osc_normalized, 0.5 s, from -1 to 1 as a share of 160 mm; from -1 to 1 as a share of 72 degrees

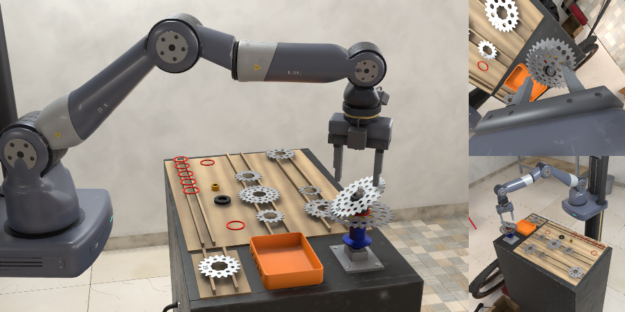R 701 -33 183, 1 7 -100, 95 -31 -1, 62. Base. Camera 508 -1065 624, -4 93 -36, 100 4 -1

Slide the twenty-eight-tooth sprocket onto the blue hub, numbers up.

[0.021, -0.005, -0.142, -0.048, 0.015, 0.004, -0.12, 0.000, 0.000, 0.000]
